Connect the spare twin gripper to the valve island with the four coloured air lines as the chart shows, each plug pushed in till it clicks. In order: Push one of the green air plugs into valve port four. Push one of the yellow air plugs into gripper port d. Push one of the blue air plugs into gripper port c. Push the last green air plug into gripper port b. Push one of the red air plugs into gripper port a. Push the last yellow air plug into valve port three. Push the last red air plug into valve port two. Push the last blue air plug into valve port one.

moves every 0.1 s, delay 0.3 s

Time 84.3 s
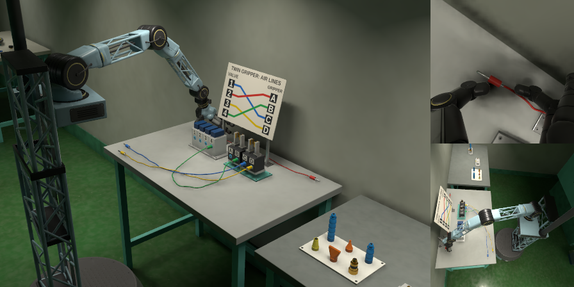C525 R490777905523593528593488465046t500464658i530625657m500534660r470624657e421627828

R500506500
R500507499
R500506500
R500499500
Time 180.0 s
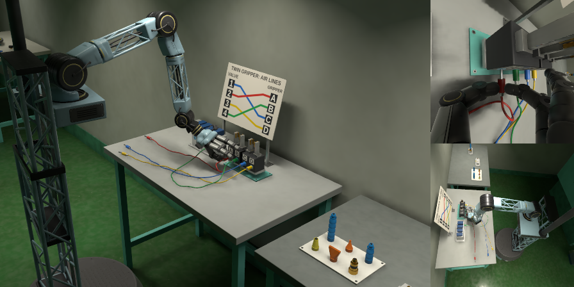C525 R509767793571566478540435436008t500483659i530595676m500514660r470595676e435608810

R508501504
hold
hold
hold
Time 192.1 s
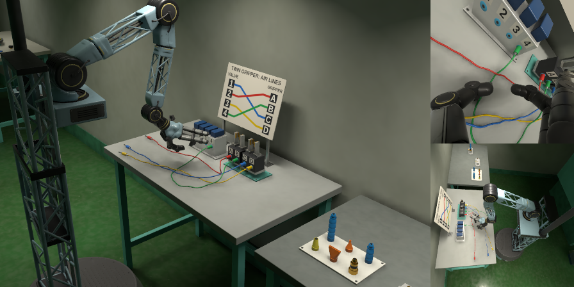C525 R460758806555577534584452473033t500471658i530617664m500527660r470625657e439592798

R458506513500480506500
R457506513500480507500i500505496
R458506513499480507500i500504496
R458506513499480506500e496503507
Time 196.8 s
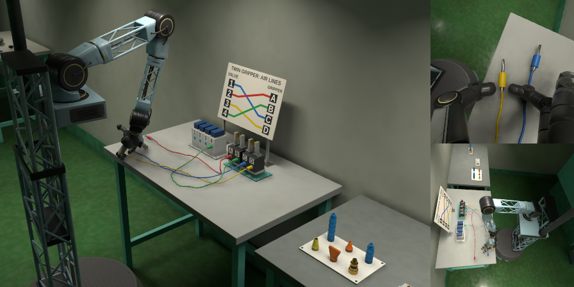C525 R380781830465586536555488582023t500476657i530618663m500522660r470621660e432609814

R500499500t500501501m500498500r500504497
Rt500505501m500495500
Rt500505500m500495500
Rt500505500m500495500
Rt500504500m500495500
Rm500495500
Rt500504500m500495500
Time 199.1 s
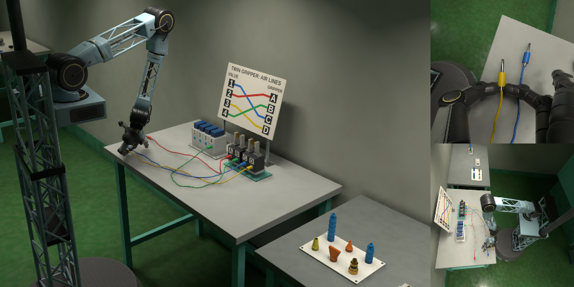C525 R384775830470586541562485577008t500482659i530605671m500513660r470604672e432603812

R531491499504519495500t500510494i500496502m500484491e497496501
R531493499503519494500t500511493i500497501m500483490r500498501e495498504
R530495500503519494500t500512493i500499500e496500504
R531497500503519494500m500482489r500501499e498503504
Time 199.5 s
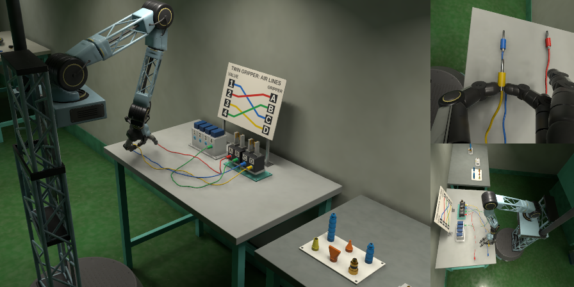C525 R397768829486586550578478559008t500482659i530598675m500513660r470597675e432597809

R531498499502519494500t500513493m500481489e497504505
R531498499502518493500t500513492m500481488
R530499499502518493500i500499501m500480488r500499500
R530500499501519493500
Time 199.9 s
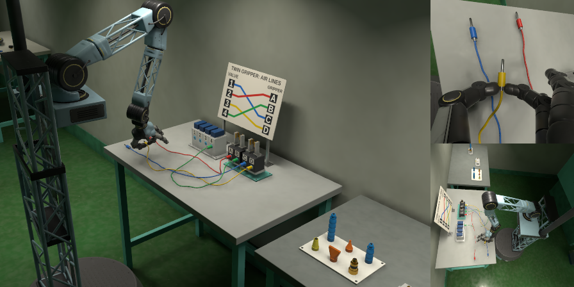C525 R410766829507584554589470535008t500482659i530596676m500513660r470595676e431597810

R530500500501519493500
R530500500501519493500
R530501500500519493500
R530501499499519493500
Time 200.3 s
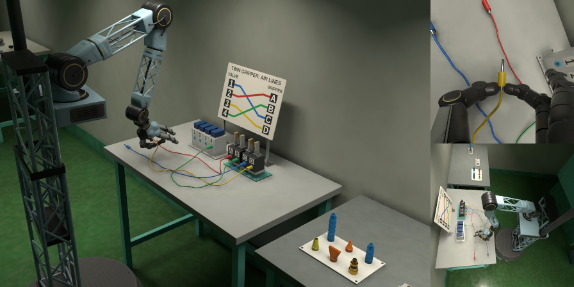C525 R423765828528581552592462511008t500482659i530596676m500513661r470595676e430598812

R530501500499519493500
R530501500499519494500
R530501501498519494500
R530500501497519494500e482502515
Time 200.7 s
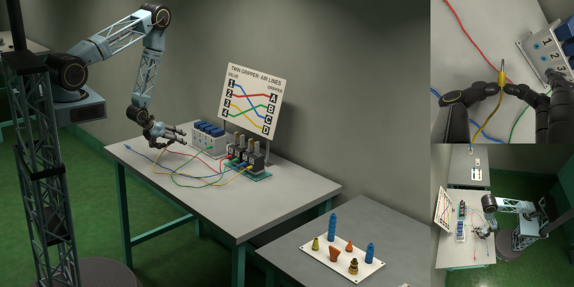C525 R436765828547577542588454486008t500482659i530595676m500513661r470595676e427600815

R529501501497519494500
R529501501497519494500
R529501500496519495500
R528501501495518495500
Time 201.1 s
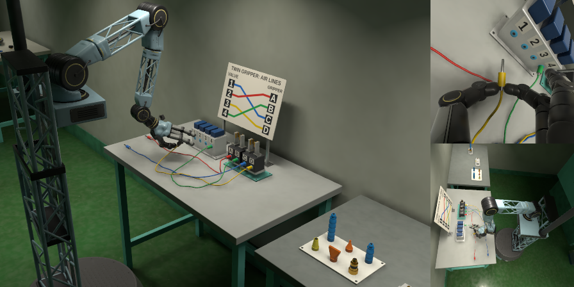C525 R450766827562574526577447465008t500482659i530595676m500513661r470595676e423600819

R526502501495517496500
R521503502496515497500
R518502501497512498500
R512501501498509498500
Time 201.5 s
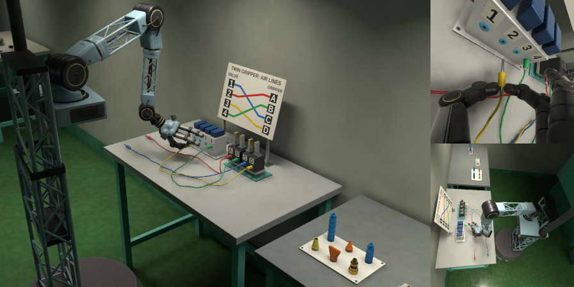C525 R462766826572570505562440449008t500482659i530595676m500513661r470595676e418602823

R508500501498506499500t500512492i500499500m500482489r500499501
R504500500t500511493m500484490
Rt500507495i500498501m500489494r500498501
Rt500507496i500499500m500490495
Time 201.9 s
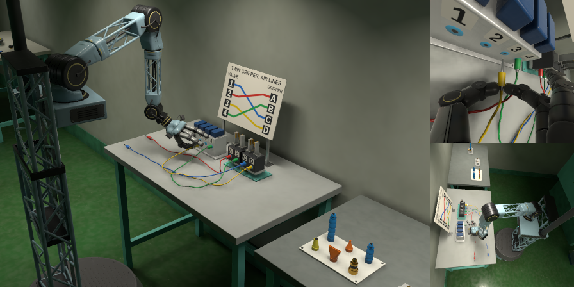C525 R469767826573567490551436443008t500482659i530595676m500513661r470595676e416605826

Rr500499500
Ri500501500r500501500
hold
R500500500
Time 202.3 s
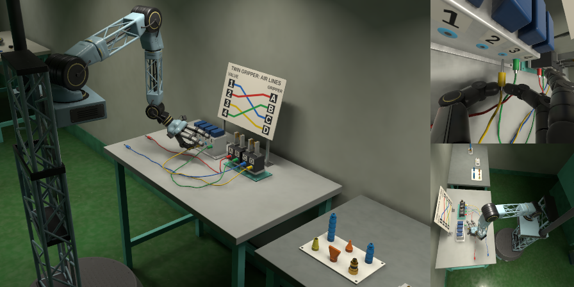C525 R471767826573567486548435442008t500482659i530593677m500513661r470593677e416605826

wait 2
Rt500509495i500500499m500487493r500501499
R501500501m500486492
R503500502500501500500
R504501502
R504501503500501500500
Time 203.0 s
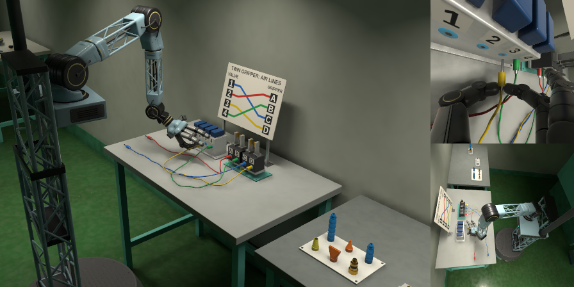C525 R471767826573567486548435442008t500482659i530594677m500513661r470594676e416605826

R504500503
R504500504
R504500503
R504500503
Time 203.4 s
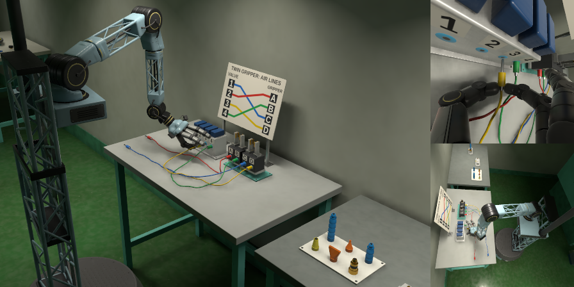C525 R472767827573567485548435441008t500482659i530594676m500513661r470595676e416606826

R504500503
R504500503
R504500502
R503500502
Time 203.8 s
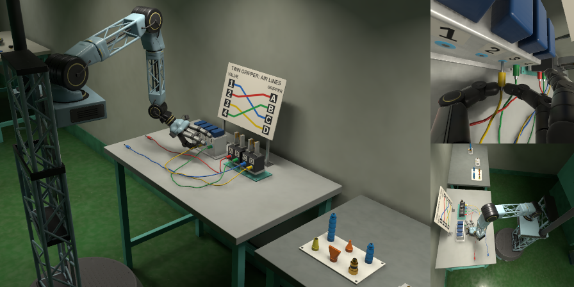C525 R474767829573567485548435441008t500482659i530594676m500513661r470595676e417606826

Rt500511493m500484490
Rt500512492m500481488
Rt500514491m500479486
Rt500516490m500476484
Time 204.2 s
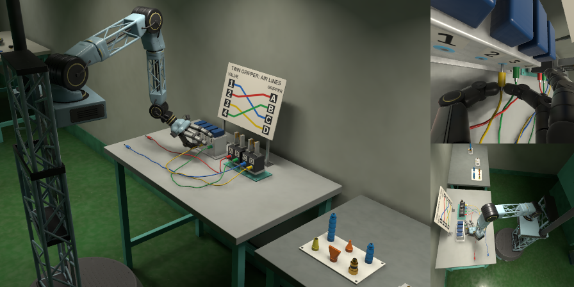C525 R475767829573567485548435441008t500482659i530594676m500513661r470595676e417606826

R502500502500501499500t500518488m500473481
R504500503501503498500r500499500
R507499505503505497500
R508499506503506496500
R509499506503505496500
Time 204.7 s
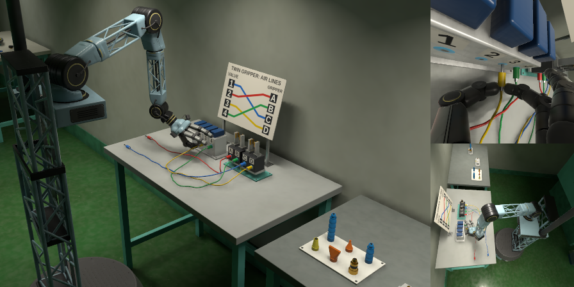C525 R475767830573566485547434441008t500482659i530594676m500513661r470595676e417606826

R511499508
R512499508
R512499508
R510499506
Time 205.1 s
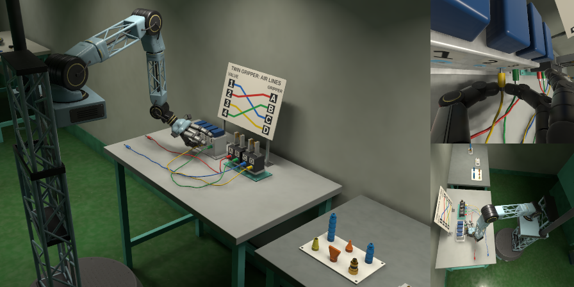C525 R477767831575564482540435435008t500482658i530594676m500514661r470594676e416609827

R507499504
hold
hold
R506499503
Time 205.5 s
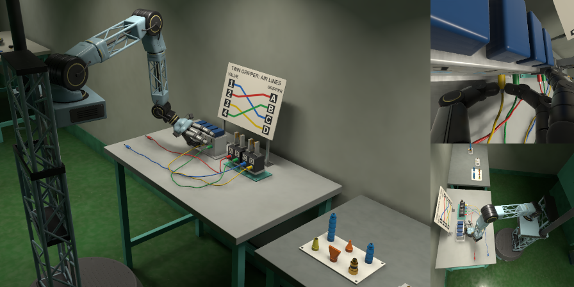C525 R479767833575564482540435435008t500483658i530594676m500514661r470594676e417609827

R507499504
R508499505
R509499506
R509499505
R509499505501501499500
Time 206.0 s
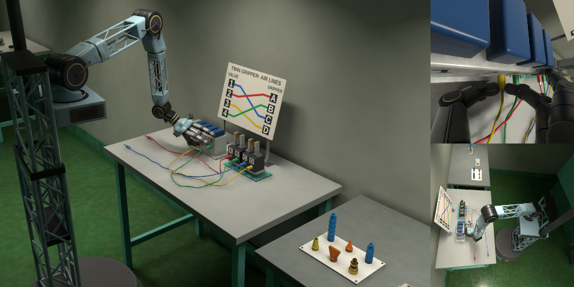C525 R479767833575564482540435435008t500483658i530594676m500514661r470594676e417609827

hold
hold
hold
R503499500
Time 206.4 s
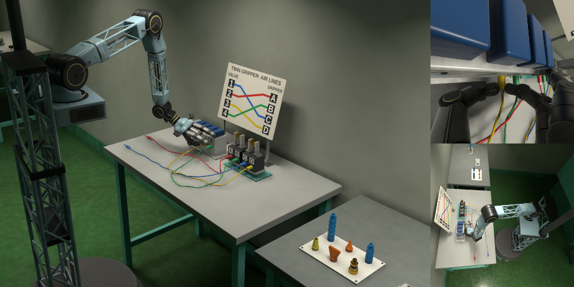C525 R479767834575564482539435435008t500483658i530595676m500514661r470594676e417609827

R499499497
hold
R499499497
hold
R499500497
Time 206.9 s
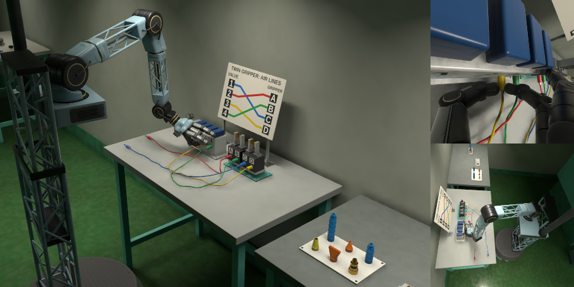C525 R480767834575563482539435435008t500483658i530595676m500514662r470594676e417609827

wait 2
Rt500509495m500485491
R500500497t500500499m500499500
Rt500499500m500501500
Rt500499500
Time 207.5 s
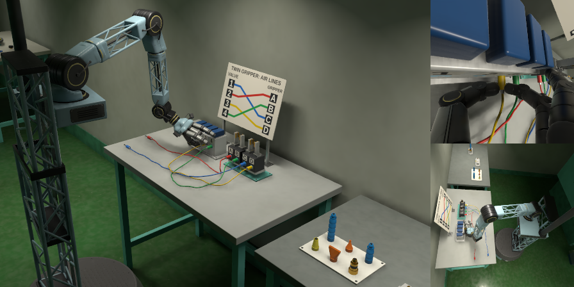C525 R479767834575563482539435435008t500483658i530595676m500514662r470594676e417609827

Rt500499500m500502500
R500500499t500499500i500502499m500502500r500502499
Rt500495500i500506498m500506500r500506498
Ri500517491m500504499r500517491
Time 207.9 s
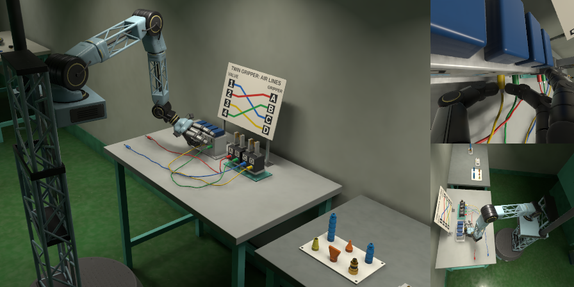C525 R479767833575563482539435434011t500481658i530595676m500515662r470594676e417609827

Rt500497500i500520489r500518490
Rt500500499i500519488m500500499r500516490
R498498500t500498500i500514490m500503499r500513491
R495496501t500494500i500508493m500506499r500511492
R490493502500499500500m500507499r500508494
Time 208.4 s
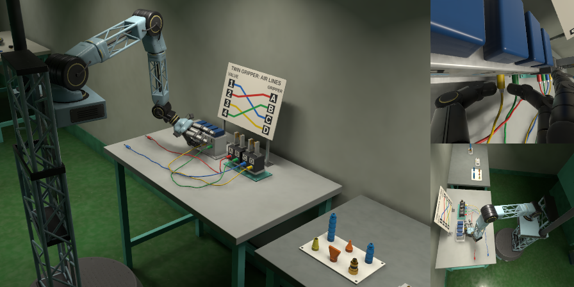C525 R479767833575563482539435434019t500477658i530609669m500519661r470608669e417609827

R485491503501497500500i500504496m500505500r500504496
R481491504502494499500i500503497
R478493505503491499500r500501499
R476495507504488499500r500503497
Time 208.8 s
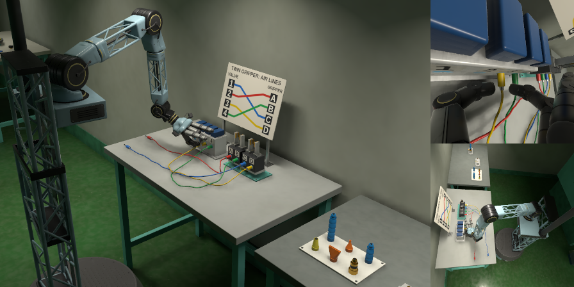C525 R477766833575563482539435435027t500474658i530621661m500524660r470623658e416608827

R476497509505485499500i500503497r500503497
R476500509506482499500r500505496
R476501510507481500500i500503497r500503497
R476501511507481500500i500503497
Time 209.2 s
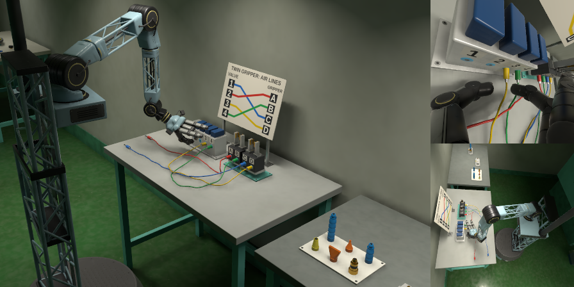C525 R469762836578563494546437437032t500471658i530620662m500526660r470621660e412604829

R476501511507481501500i500506494r500505496
R476502511507481501500r500505496
R476501512508481502500
R477501513507481503500
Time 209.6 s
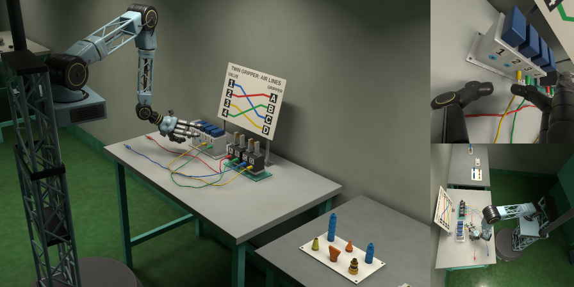C525 R459762841576562519561442446032t500471658i530618663m500526660r470620661e411604829

R477502513507481503500
R476502513506481504500
R475502514505481504500e507505497
R476501515504481505500
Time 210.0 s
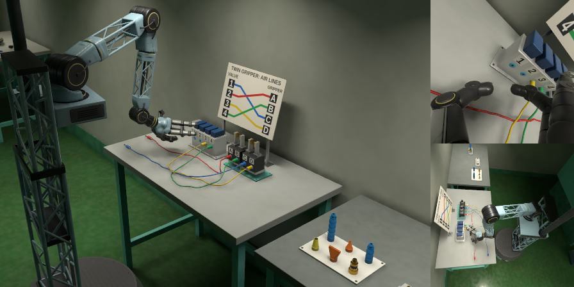C525 R448763847566561544575448458032t500471658i530619662m500526660r470625657e414606828

R475503515503480506500
R477502516502481506500
R477502516500481506500
R477502518499481507500e503493495
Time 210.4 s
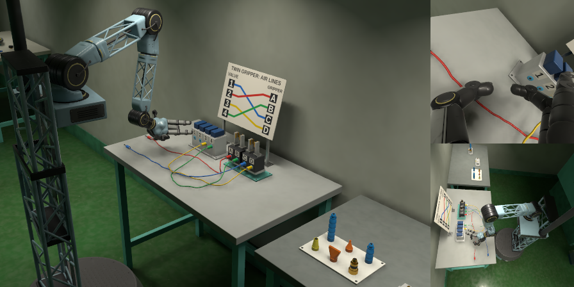C525 R437763853549561563586455477032t500471658i530619662m500526660r470625657e417608827

R478503518497481507500
R480504519496481506500
R481503520495481506500
R482504521493482505500
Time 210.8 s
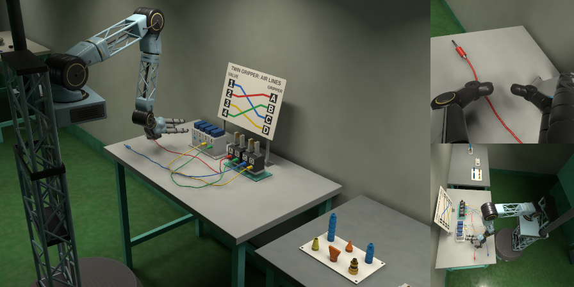C525 R427764860525563573593463500032t500471658i530619662m500526660r470625657e419606824

R483505521491482505500e498489497
R484506521490482504500e497492499
R485507520490482503500
R485509519490483502500
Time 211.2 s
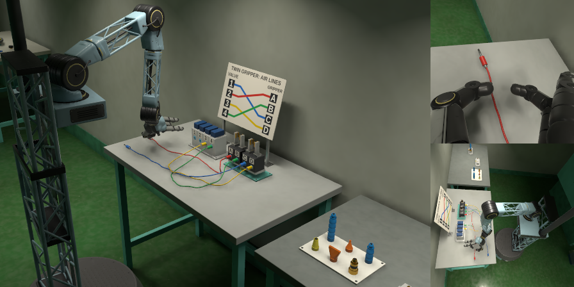C525 R418766868501570572592471526032t500471658i530619662m500526660r470625657e419602823

R486510519489484501500
R488510517490486500500
R491509514492488499500
R493507509494492499500
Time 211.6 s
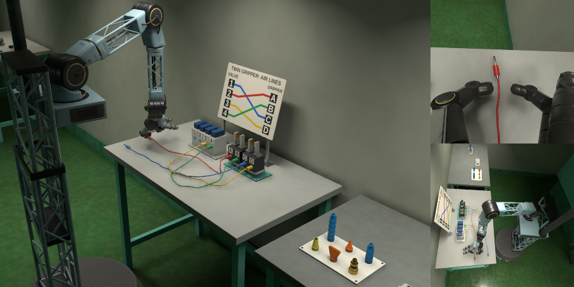C525 R410770876482578560583480552032t500471658i530619662m500526660r470625657e419600823

R496504506496495500500
R497502503
hold
hold
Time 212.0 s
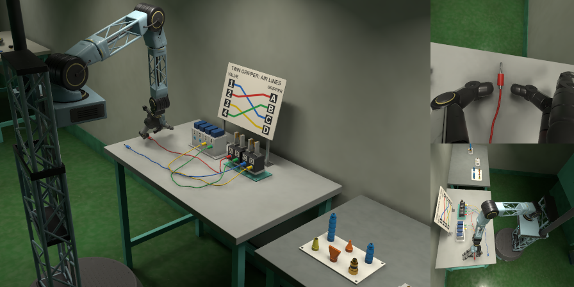C525 R406774882473585546573486567032t500471658i530619662m500526660r470625657e420603823

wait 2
Rt500504500m500497500
R501501499t500502499m500497499r500499501
R501503499t500505498i500503497m500492497r500496503
R501504499t500502500i500506495m500498500r500499500
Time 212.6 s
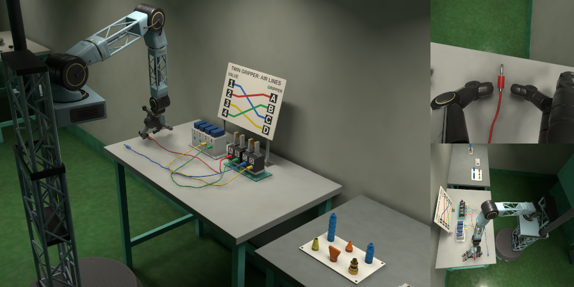C525 R405774882472585544572488569032t500471658i530619662m500526660r470625657e420603823

R501505499500501500500t500502499i500505495m500497499r500499500
R501505499t500506498i500502498m500491497r500496504
R501505499500501500500t500501501i500503497m500501501r500502499
R501505499t500502500i500501500m500497500r500500501
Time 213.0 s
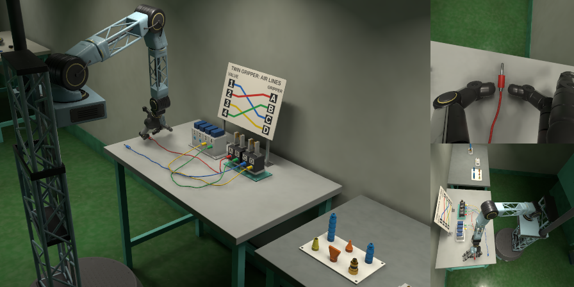C525 R406776882472585544572488569023t500475657i530620661m500521659r470622659e420604823

R500506499t500498502i500503497m500506503r500503497
R500506500i500501499
R500505500i500502498r500502498
R501505500t500499500i500505496
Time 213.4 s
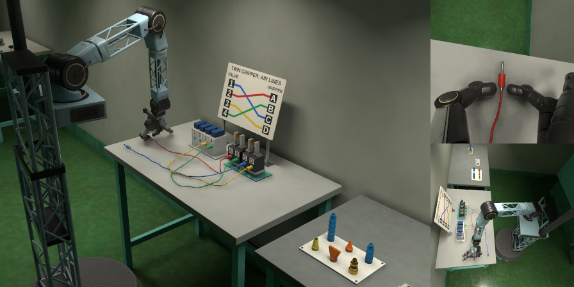C525 R406778882473585544573488568018t500477657i530624658m500518658r470623659e421606823

R500505500
R500505500i500502498
R500500500
hold
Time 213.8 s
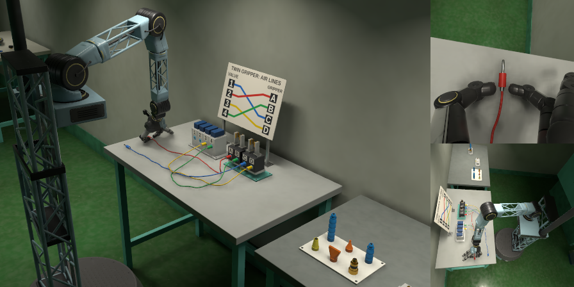C525 R406780882473585544573488568023t500476658i530624658m500522660r470625657e421608824

hold
hold
Rt500499501
hold
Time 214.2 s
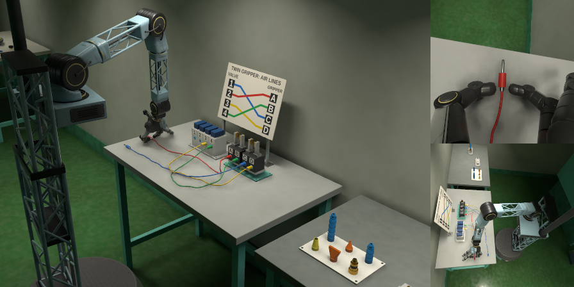C525 R406780882473585544573488568023t500476657i530625657m500522660r470625657e421609824

hold
R500499500
Rt500501501m500498500
Rt500505500m500495500
hold
Rt500505500m500495500
Rm500495500
Rt500503500m500495500
Rt500503500m500495500
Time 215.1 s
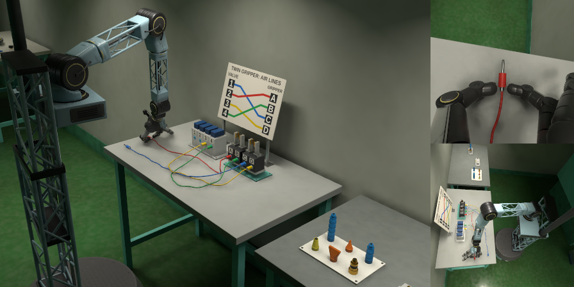C525 R406780882473585544573488568016t500479658i530625657m500519660r470625657e421609824

Rt500501500m500499500
Rt500502498i500498502m500495497r500498502
Ri500495504r500495504
Rt500503498m500494497r500494505
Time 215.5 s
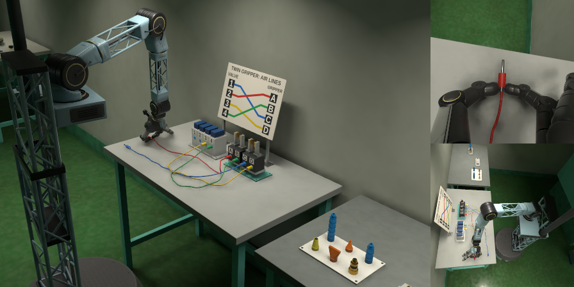C525 R406780882473585544573488568009t500482658i530625657m500514661r470625657e421608824

Rt500504498i500496503m500493497r500494505
Ri500494504r500494505
Rt500505497i500493505m500492496r500494505
Rt500506497m500491496
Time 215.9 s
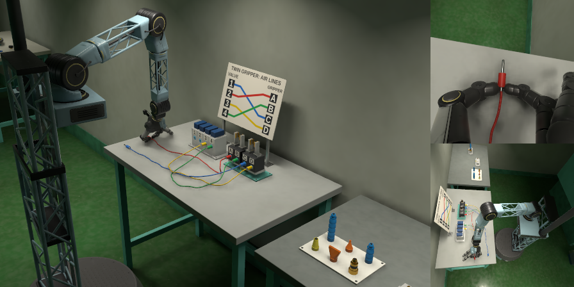C525 R406780882473585544573488568009t500482658i530620661m500513660r470620660e421608824

Ri500495503m500491495
R500497499i500496503m500490495
R501494498501501500500t500507496i500496503m500489494
R503488496502504500500t500508496i500496503m500488494r500498501
